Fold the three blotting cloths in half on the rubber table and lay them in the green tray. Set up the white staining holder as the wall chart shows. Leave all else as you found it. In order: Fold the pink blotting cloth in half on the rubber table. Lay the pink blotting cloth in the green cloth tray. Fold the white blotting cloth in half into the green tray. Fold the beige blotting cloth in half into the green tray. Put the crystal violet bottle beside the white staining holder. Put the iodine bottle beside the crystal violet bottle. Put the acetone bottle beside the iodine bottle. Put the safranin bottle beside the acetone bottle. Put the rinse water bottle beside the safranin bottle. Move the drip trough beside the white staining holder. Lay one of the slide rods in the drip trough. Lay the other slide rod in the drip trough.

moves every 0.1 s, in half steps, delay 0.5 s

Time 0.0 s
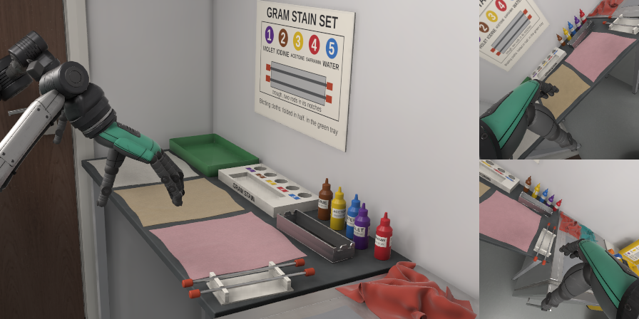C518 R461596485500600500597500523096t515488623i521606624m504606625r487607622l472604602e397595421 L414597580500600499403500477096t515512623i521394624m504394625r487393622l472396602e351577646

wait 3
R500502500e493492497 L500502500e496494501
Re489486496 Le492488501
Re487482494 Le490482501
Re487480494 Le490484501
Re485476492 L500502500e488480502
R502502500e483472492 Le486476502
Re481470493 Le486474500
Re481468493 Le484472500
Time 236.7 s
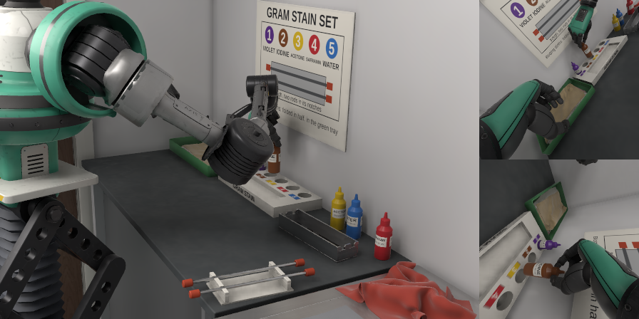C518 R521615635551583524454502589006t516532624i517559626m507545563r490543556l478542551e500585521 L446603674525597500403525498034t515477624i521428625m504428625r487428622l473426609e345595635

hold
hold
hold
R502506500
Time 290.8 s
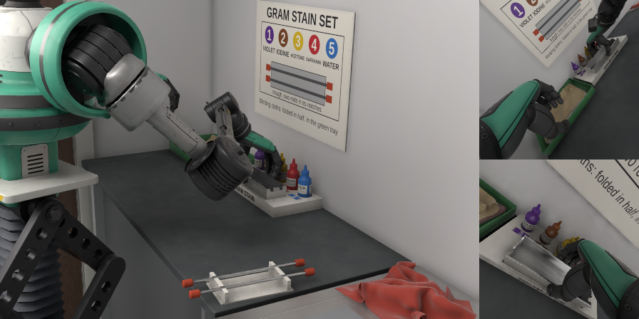C518 R512635620501600501588498547050t515513625i521578625m504578625r487578621l473574609e492595522 L446603674525597500403525498034t515477624i521428625m504428625r487428622l473426609e345595635

R500502500
hold
hold
Rt501511499i500494500m500496500r500499500
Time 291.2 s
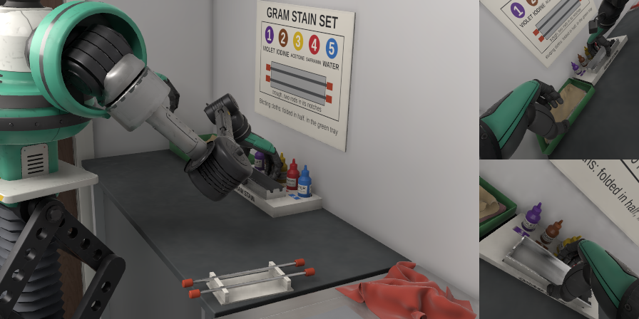C518 R512636620501600501588498547050t515513625i521578625m504578625r487578621l473574609e491595522 L446603674525597500403525498034t515477624i521428625m504428625r487428622l473426609e345595635

R498500498t500501500i500500501m500499500r500499500
Rt500499500i500501500m500501500r500501500l500501500
Rt500499500i500501500m500502500r500502500l500502500
Rt500498500i500502500m500502500r500503500l500503500
R500498500t500498500i500503500m500503500r500503500l500504500
R500490500t500497500i500504500m500504500r500504500l500509500
R498484500t500498500
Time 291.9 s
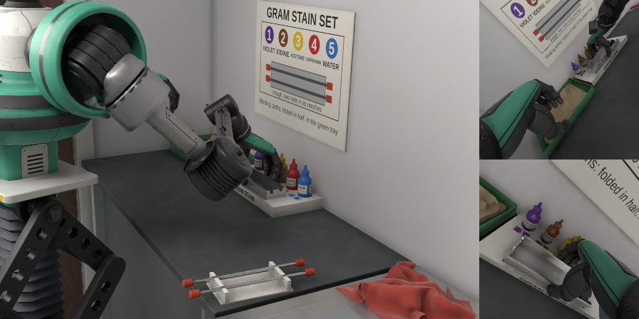C518 R512636620501600501588498547051t515513625i521579626m504579626r487579621l473574609e491595522 L446603674525597500403525498034t515477624i521428625m504428625r487428622l473426609e345595635

R498480498t500499500
R500482498r500501500l500503500
R502482500t500501500
R500482500
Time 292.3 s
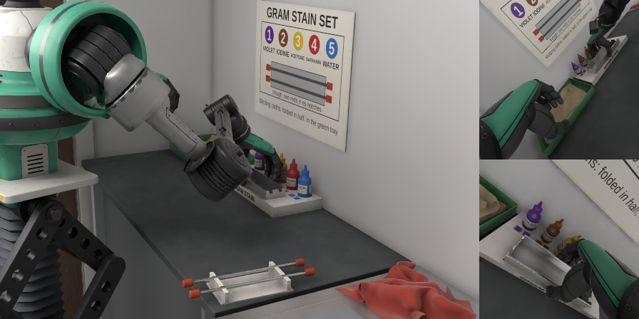C518 R511635620501600501588498547058t515509625i521583626m504582626r487582621l473580610e491595522 L446603674525597500403525498034t515477624i521428625m504428625r487428622l473426609e345595635

hold
hold
hold
R498484484498498500500t500502500i500498500m500498500r500498500l500498500
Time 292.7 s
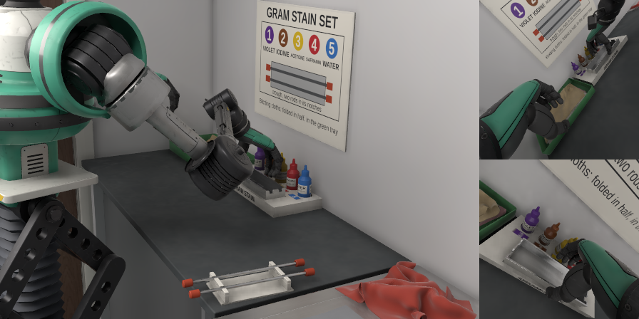C518 R511632620501600501588498547061t515509625i521584626m504584626r487584621l473586609e492595523 L446603674525597500403525498034t515477624i521428625m504428625r487428622l473426609e345595635

R498468470498494502500t500503500i500499500r500496500l500496500
R499460464498492502500t500510499i500496499m500497499
R498464460498490502500t500503500i500497500m500496500r500497500l500498500
R507476450498484500500t500503500i500498500m500497500l500498500e522482442
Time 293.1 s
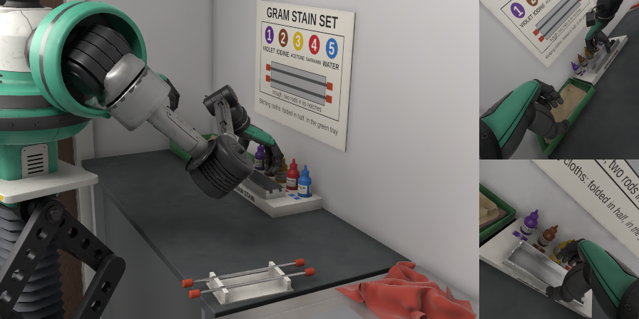C518 R511630620501600501588498547060t515509625i521584626m504584626r487584621l473587609e492594523 L446603674525597500403525498034t515477624i521428625m504428625r487428622l473426609e345595635

R517490439498478500500t500507500i500495500m500495500r500497500l500497500
R522498432498474502500t500501500i500499500m500499500
R522498430498474502500t500506499i500496499m500497499r500497500l500497500
R524498430498474502500t500499500i500498500m500498500l500499500
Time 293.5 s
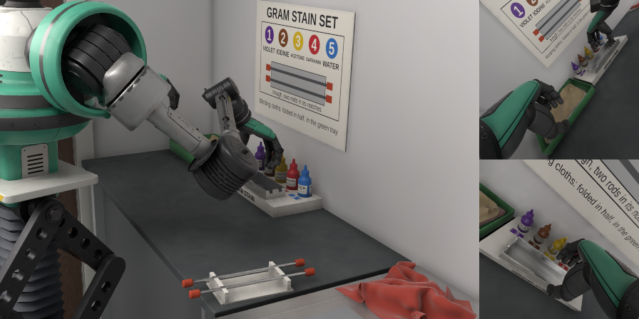C518 R511624614500600500586500551051t515515624i521581625m504581625r487581621l473583610e494593519 L446603674525597500403525498034t515477624i521428625m504428625r487428622l473426609e345595635

R522498430496474503500t500503500m500499500r500497500l500497500
R522498430496474503500t500499500m500499500r500498500l500499500
R524498432498474502500t500503500i500498500r500497500l500497500
R524498432498474502500t501509498i500495499m500497499
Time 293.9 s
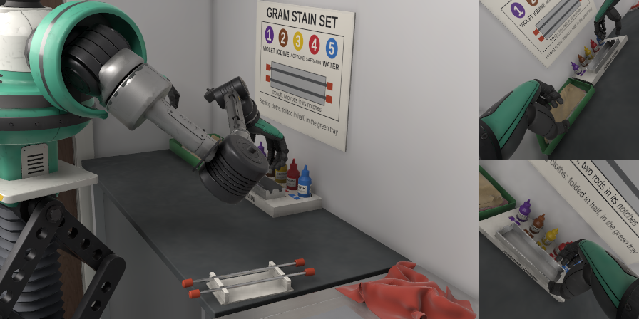C518 R514622602499600499577501564044t515519624i521578625m504578625r487578621l473580609e498589504 L446603674525597500403525498034t515477624i521428625m504428625r487428622l473426609e345595635

R522498430498474502500t500501500i500496500m500496500r500497500l500497500
R512498432498474502500t500502500i500498500m500499500
R504500431498476502500t499497501m500499501
R500502431498476500500t500500501r500499500l500499500
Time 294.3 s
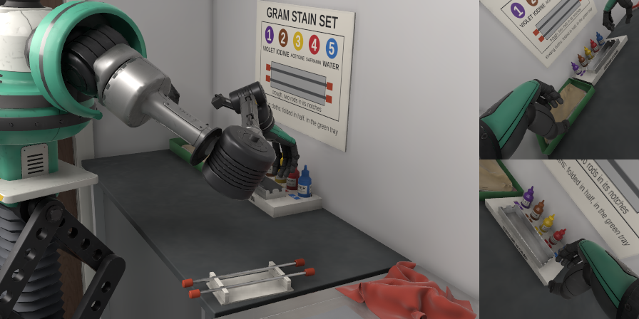C518 R519622587498600497564503577040t515520624i521576625m504576625r487575621l472577609e500580486 L446603674525597500403525498034t515477624i521428625m504428625r487428622l473426609e345595635

R498504432498476500500t500505499i500497500m500498500r500499500l500498500
R498504430498474500500t500501500i501500500m500499500r500499500
R500504429498474502500t500505499i500497500m500498499r500498500l500498500
R500502431498476502500t500498501i500499500m500498500e478412491
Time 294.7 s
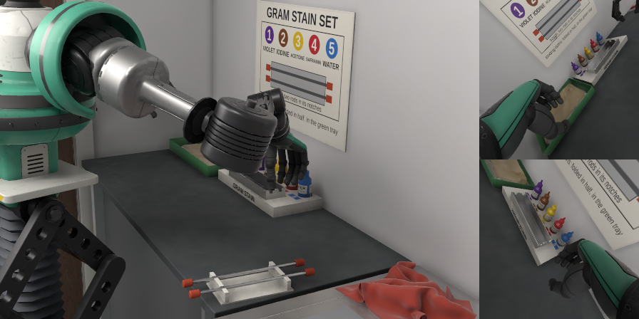C518 R522621573498600496548505588033t515524624i521572625m504573625r487572621l472574609e500565471 L446603674525597500403525498034t515477624i521428625m504428625r487428622l473426609e345595635

R500502431498476500500t500501500m500499500r500498500l500499500e474434488
R502502429498476500500t500506499i500497500m500498500
R502502429498476500500t499500500i500501500m501500500r500499500l500498500
R500502431498474500500t500503500i500498500m500499500r500499500
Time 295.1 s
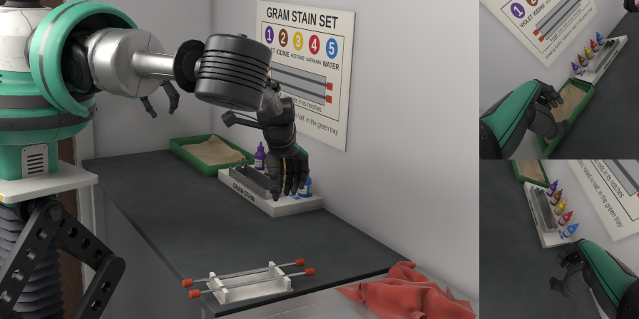C518 R522622556499600494528506596029t515526624i521570625m504571625r487571621l472572610e497534463 L446603674525597500403525498034t515477624i521428625m504428625r487428622l473426609e345595635

R496504432498474500500t500496501i500499500m500498500
R484508430500472500500i500499500
R469512428502470502500
R459512429504470501500t500499500
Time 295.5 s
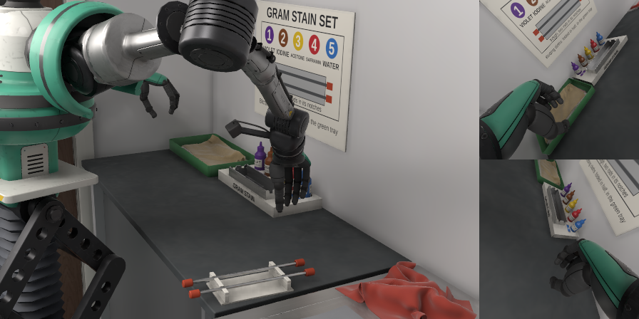C518 R522622542500600493512507599024t515530624i521568625m504569625r488569621l472571610e491524460 L446603674525597500403525498034t515477624i521428625m504428625r487428622l473426609e345595635

R457512429504470501500
R459512429504470501500
R462514433504470501500
R466518448504478499500
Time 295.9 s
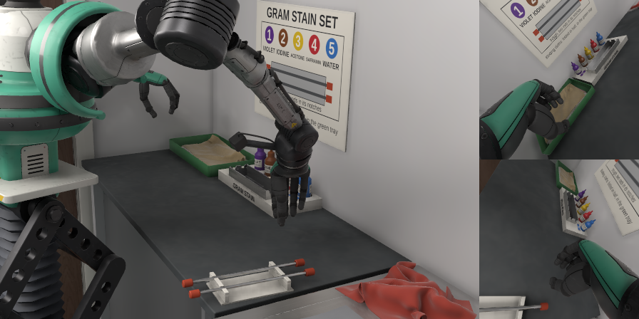C518 R519624527500600494492506600026t515526624i521567625m504568625r488568621l472570610e484523454 L446603674525597500403525498034t515477624i521428625m504428625r487428622l473426609e345595635

R471520466502484500500
R472520476502488502500
R475520479502490502500
R484512486500494502500
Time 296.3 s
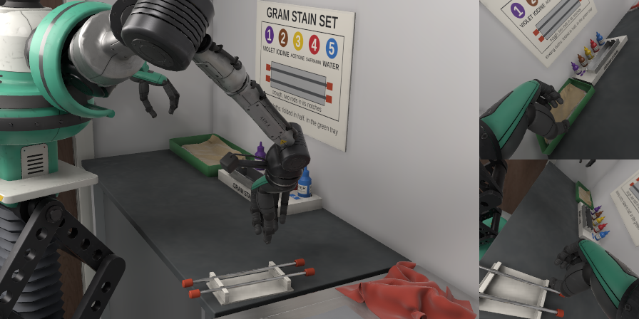C518 R511626513501600498471502596026t515526624i521567625m504567625r488568621l472570610e476522448 L446603674525597500403525498034t515477624i521428625m504428625r487428622l473426609e345595635

hold
R500500500
hold
hold
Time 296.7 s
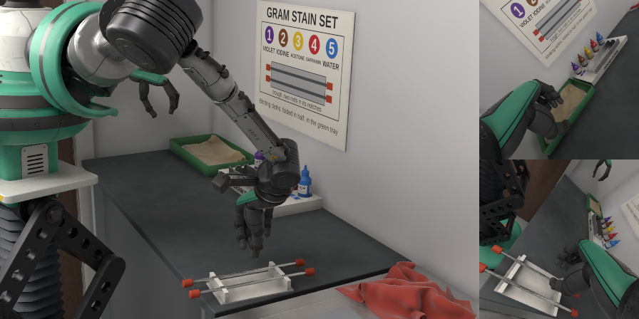C518 R505630507500600501462500593026t515526624i521567625m504567625r488568621l472570610e473523447 L446603674525597500403525498034t515477624i521428625m504428625r487428622l473426609e345595635

hold
R500504500t500501500i500499500m500499500
R500510500r500499500l500499500
R500514498t500504499i500499500
